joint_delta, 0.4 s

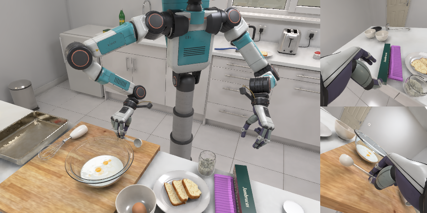R joints 33 78 -118 133 151 102 -29, 186 -404 968, 28 -25 -93, 60 -71 37, 0, tips 14 39 121, 23 53 121, 6 53 122, -8 29 64, -17 31 56. L joints 30 32 -45 113 26 -67 68, 505 31 1073, 4 -47 -88, -100 -7 0, 55, tips 15 -13 122, 24 -82 123, 6 -83 123, -9 -32 78, -19 -32 70. Torso joints 610. Camera 1047 -548 1651, -80 31 -52, 35 94 1

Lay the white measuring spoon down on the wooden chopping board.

R492485512452527465548500t502510496i499496499m500495497r500500499l501500501 L500499500500500500500501t500500500i500500500m500500500r500500499l500500501
